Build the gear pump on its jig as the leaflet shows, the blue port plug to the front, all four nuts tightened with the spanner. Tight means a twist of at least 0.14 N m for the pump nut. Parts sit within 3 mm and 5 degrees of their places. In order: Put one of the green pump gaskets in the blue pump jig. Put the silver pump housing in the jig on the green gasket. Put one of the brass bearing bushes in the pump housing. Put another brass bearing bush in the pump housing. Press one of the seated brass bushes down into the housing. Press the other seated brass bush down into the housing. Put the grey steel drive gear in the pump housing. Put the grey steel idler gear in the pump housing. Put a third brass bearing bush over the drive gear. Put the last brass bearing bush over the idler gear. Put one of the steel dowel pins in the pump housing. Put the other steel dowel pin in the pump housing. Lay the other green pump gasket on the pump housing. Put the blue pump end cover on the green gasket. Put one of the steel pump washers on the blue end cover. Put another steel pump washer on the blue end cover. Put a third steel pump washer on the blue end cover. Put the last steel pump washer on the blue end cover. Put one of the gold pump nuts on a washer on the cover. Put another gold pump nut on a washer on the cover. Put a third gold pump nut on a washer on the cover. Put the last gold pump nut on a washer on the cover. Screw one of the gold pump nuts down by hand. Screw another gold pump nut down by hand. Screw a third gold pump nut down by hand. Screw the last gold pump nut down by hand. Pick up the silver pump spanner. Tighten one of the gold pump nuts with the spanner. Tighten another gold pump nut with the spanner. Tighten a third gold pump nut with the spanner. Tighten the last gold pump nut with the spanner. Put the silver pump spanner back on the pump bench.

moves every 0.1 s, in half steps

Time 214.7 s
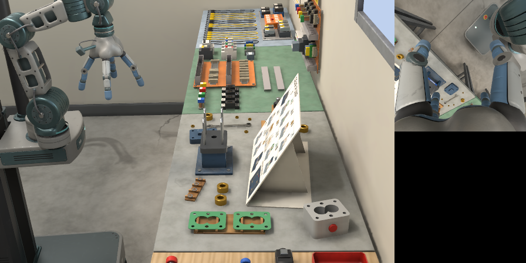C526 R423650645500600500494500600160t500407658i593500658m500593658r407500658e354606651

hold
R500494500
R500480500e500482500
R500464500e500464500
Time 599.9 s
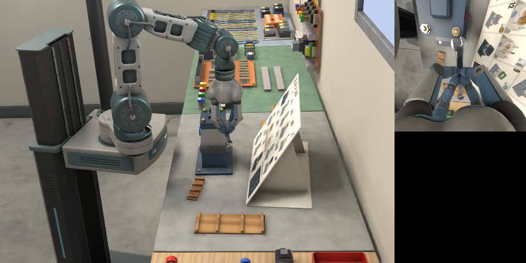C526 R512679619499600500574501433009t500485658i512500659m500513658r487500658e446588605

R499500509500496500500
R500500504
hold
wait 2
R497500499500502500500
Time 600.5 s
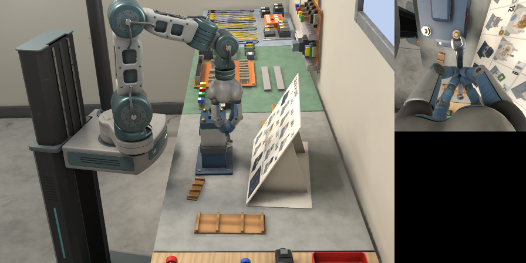C526 R512680620499600500574501433009t500485658i512500659m500513658r487500658e447588605

hold
R499500498501502497500
R500500500501502497500
R497498503500502500500
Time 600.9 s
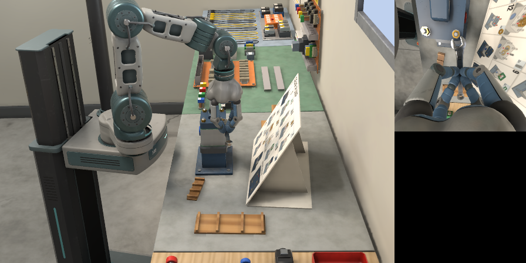C526 R512680620500600501573500432009t500485658i512500659m500513658r487500658e446588605

R497498508
R498500510
R497500508
R497500508
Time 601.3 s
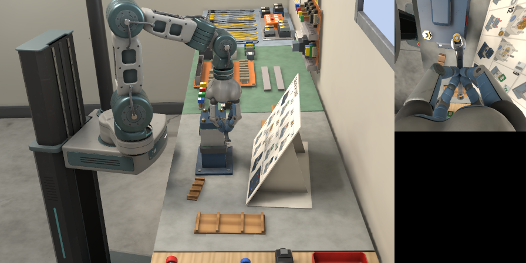C526 R511680621500600500573500431009t500485658i512500659m500513658r487500658e446588605

R497500508
R498498510
R498498510
R498500505
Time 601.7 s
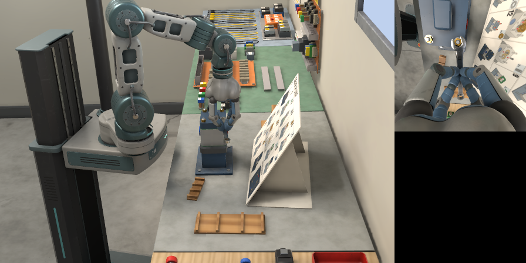C526 R510680623500600500573500432009t500485658i512500659m500513658r487500658e446588605

hold
hold
hold
R487498501500518500500
R475498502500538500500
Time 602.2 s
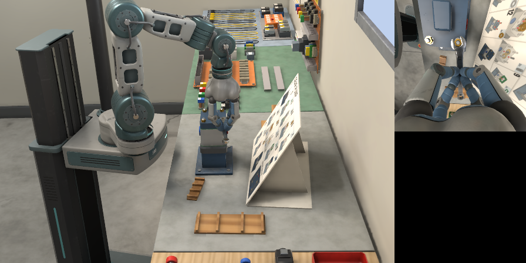C526 R510680623500600500569500428009t500485658i512500659m500513658r487500658e445588605

R471500504500544500500
R472500506500544500500
R473498507500544500500
R472498510500544500500
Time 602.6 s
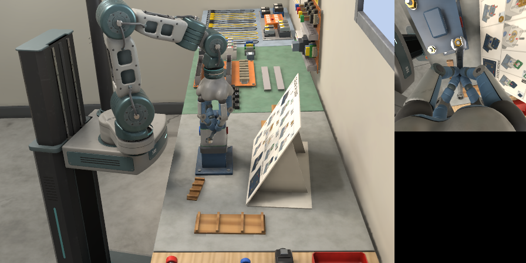C526 R504680624501600500542500409009t500485658i512500659m500513658r487500658e439588603

R473500514500544500500
R476500515503544501500
R477500517503544501500
R479498518500540500500
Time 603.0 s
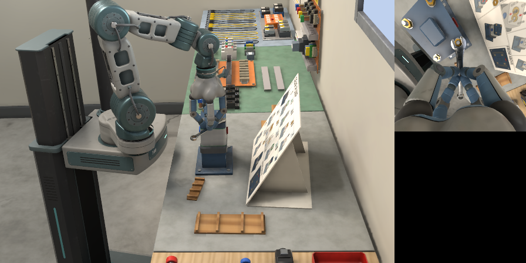C526 R498680627501600500509500400009t500485658i512500659m500513658r487500658e435589601

R488498512500526500500
hold
hold
hold
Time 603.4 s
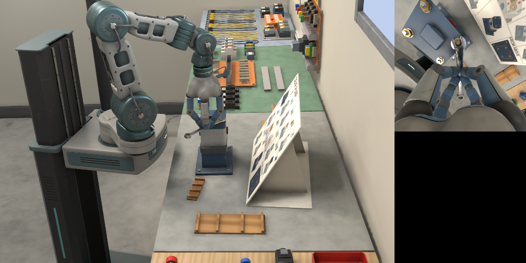C526 R497680628501600500497500400009t500485658i512500659m500513658r487500658e435589600

R492500508500514500500
R487500514500528500500
R486498519500534500500
R488498518503534501500
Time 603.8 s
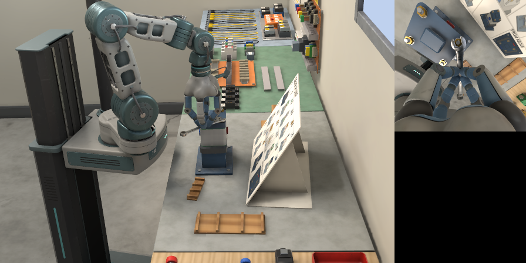C526 R495680630501600499481499402009t500485658i512500659m500513658r487500658e434589599

R492500512503522501500
hold
R499498503500500500500
hold
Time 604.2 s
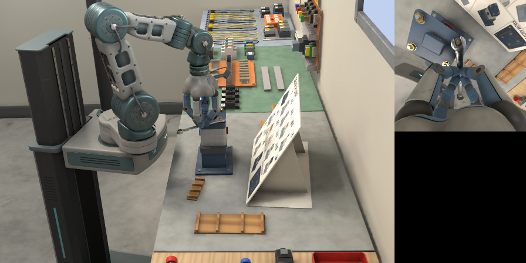C526 R494680632500600500471500404009t500485658i512500659m500513658r487500658e434589599

hold
R497500493500492500500
R493500483500486500500
R485498476
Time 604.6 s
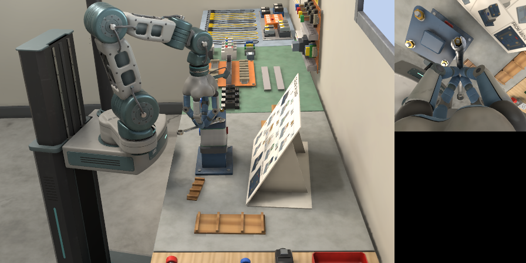C526 R493680630500600499475500403009t500485658i512500659m500513658r487500658e433590598

R481498471500492500500
R494498470500478500500
R513498468500462500500
R532498467500448500500
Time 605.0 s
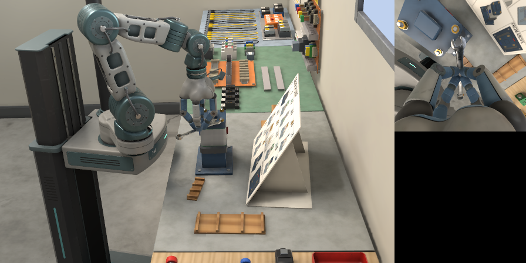C526 R492679624501600500491500400009t500485658i512500659m500513658r487500658e429590598

R541500469500440500500
R547500473500436500500
R550500479500436500500
R550500485500436500500
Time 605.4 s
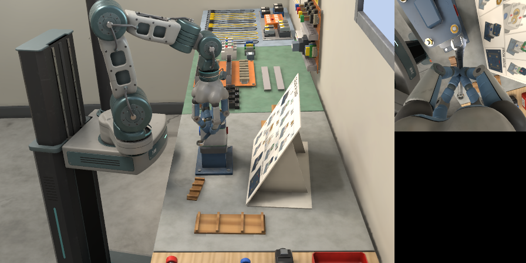C526 R502679618500600501537501407009t500485658i512500659m500513658r487500658e436588602

R549500492499438498500
R543500499499448498500
R532500504499462498500
R517500510499476498500
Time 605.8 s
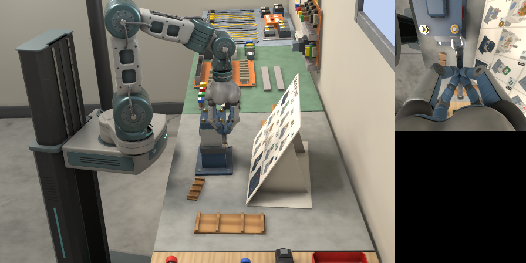C526 R511680617500600501569501427009t500485658i512500659m500513658r487500658e445588605

R506500513499488498500
R500500511
hold
hold
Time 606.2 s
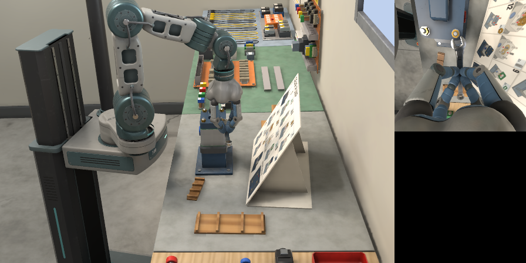C526 R512680619501600500573500431009t500485658i512500659m500513658r487500658e446588605

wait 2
R498498501499498503500
R499498503
R501500506
R499500507
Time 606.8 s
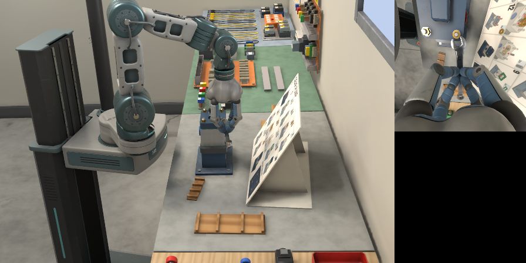C526 R512680620500600500573500432009t500485658i512500659m500513658r487500658e446588605

R495500509
R496500511
R496500511
R495498509
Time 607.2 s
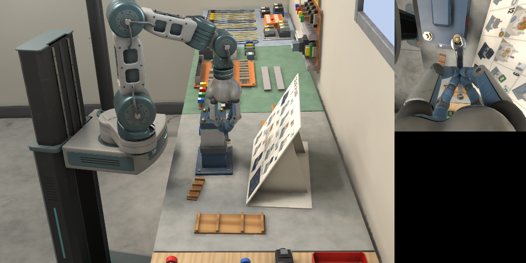C526 R511680622500600500573500432009t500485658i512500659m500513658r487500658e446588605

R497498508
R496500506
R497500503
hold
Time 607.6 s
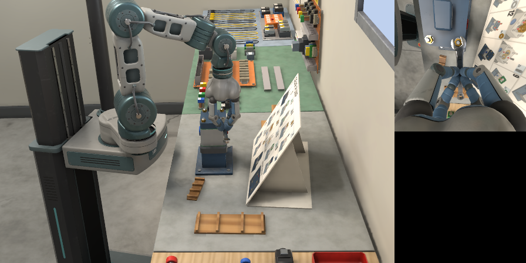C526 R510680623500600500573500432009t500485658i512500659m500513658r487500658e446588605

hold
R487500501500518500500
R476498499500536500500
R470498502500542500500
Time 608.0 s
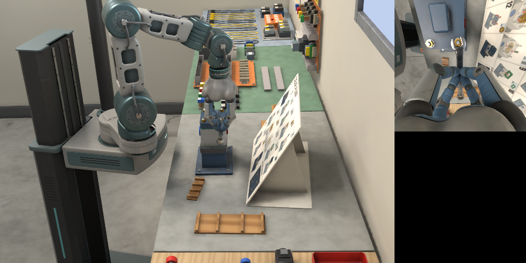C526 R507680623500600500560500420009t500485658i512500659m500513658r487500658e443588605

R471498504500544500500
R470498506501544502500
R471498508501544502500
R472498512501544502500
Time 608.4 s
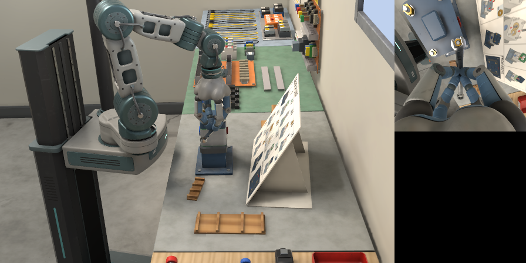C526 R502680625500600500531500405009t500485658i512500659m500513658r487500658e438589603

R474498511500542500500
R483498507500526500500
R493498503
hold
hold
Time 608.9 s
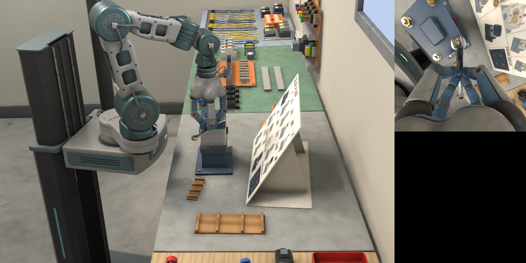C526 R499680626500600499516499401009t500485658i512500659m500513658r487500658e436589601

R501498497501492502500
R504498494501486502500
R502498484501488502500
R496498476
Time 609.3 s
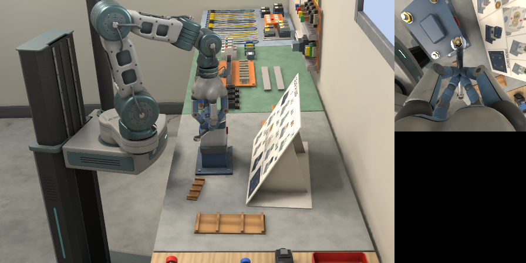C526 R500680624499600499522500403009t500485658i512500659m500513658r487500658e436589602

R493498473502496499500
R493496475502494499500
R496496480500484500500
R501494487498470501500
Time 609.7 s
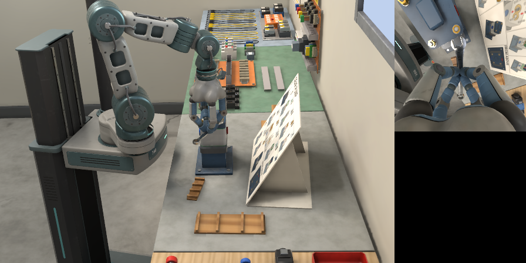C526 R499679619500600500528500404009t500485658i512500659m500513658r487500658e433589602

R504494489500454500500
R507492491500444500500
R506492489500442500500
R505494491500448500500
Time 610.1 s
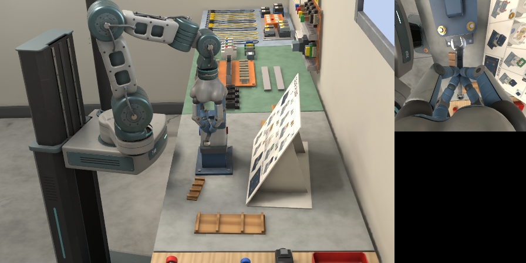C526 R500678617499600500562500421009t500485658i512500659m500513658r487500658e433589602

R504496494500462500500
R501498497500474500500
R496506506
R492514517
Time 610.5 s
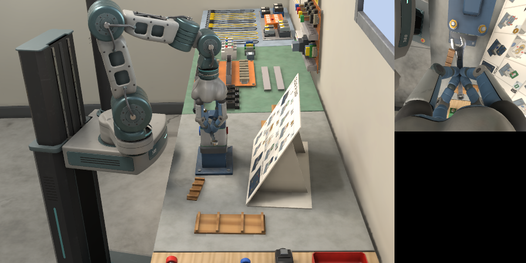C526 R500678617499600500577501436009t500485658i512500659m500513658r487500658e433589602

R492512521500500500500
R494506518
R496502511
hold
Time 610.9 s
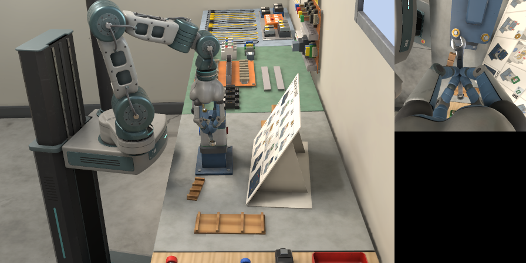C526 R498680620499600500577500436009t500485658i512500659m500513658r487500658e434589602

hold
hold
R497500499500502500500
R496500500499508498500
R493500503499510498500
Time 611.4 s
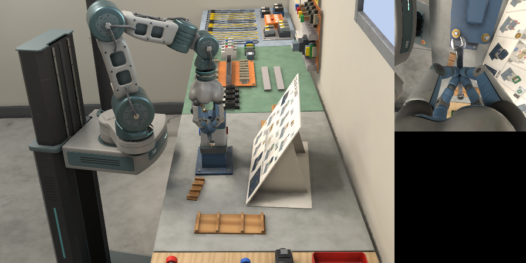C526 R498680620500600500575500434009t500485658i512500659m500513658r487500658e433589601

R493500505
R497498508
R498498510
R497500512
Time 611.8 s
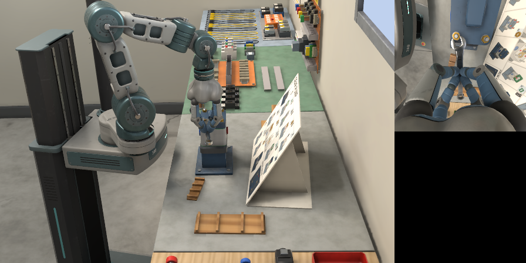C526 R497680621500600500574500432009t500485658i512500659m500513658r487500658e432589601

R498500510
R497500508
R497500508e503494497
R496500506
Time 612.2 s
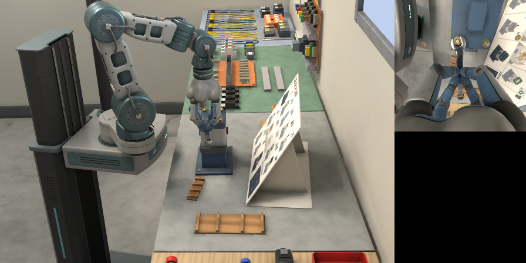C526 R496680624500600500574500432009t500485658i512500659m500513658r487500658e433589600

R497498503
hold
hold
hold
